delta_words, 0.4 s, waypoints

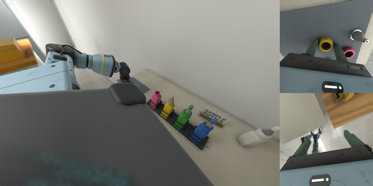R 413 309 -252, 1 100 0, 52 -1 -85, 110. L -108 539 527, -2 100 -1, -93 -2 -36, 54. Base. Head 58 47. Camera 560, 0 73 69, 100 0 0

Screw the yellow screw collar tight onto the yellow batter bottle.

R right 0 L down 1 tipaway 0 close 18 B500500500
